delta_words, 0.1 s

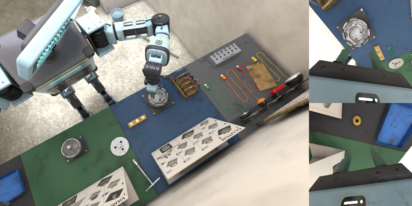R -654 901 -154, 0 100 1, -84 -1 54, 59. L -11 871 423, 1 100 0, -21 0 -98, 58. Base. Camera 1053, -1 93 37, 100 1 0

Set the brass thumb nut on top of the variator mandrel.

R left 19 down 36 near 32 cw 2 L right 0 B500500500
